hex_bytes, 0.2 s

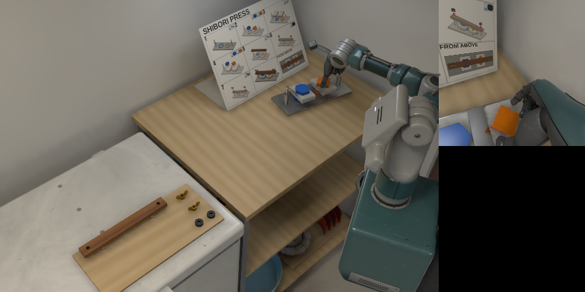R 376 1110 1467, -18 98 6, 30 0 95, 40, tips 15 9 125, 15 84 126, 6 43 74, -10 41 65, -22 39 58. Base. Camera 1179, 0 70 71, 100 0 0

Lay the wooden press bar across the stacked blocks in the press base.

8197FA76D80080080095780080080080080080080080180D8018028117FE7FF812800800800
